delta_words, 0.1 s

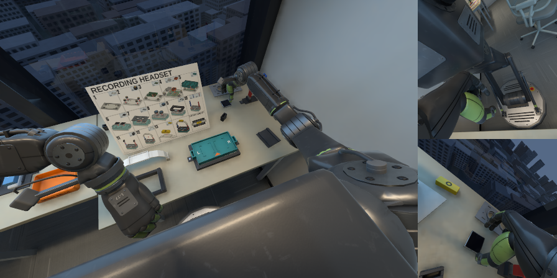R 98 556 618, 1 100 -1, -37 1 93, 62, tips 15 9 124, 24 85 125, 6 86 125, -10 40 66, -21 39 60. L -154 409 29, 0 100 0, -63 0 78, 14, tips 15 -26 124, 15 -67 125, 6 -44 74, -10 -40 66, -22 -39 59. Base. Head -20 58. Camera 622, 0 85 53, 100 0 0

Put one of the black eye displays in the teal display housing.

R down 4 away 2 tipaway 0 close 1t500500500i500500500m500499500r499500500l500500500 L right 0 open 1t500501500i500500500m500500500r500500500l500500500 B500500500
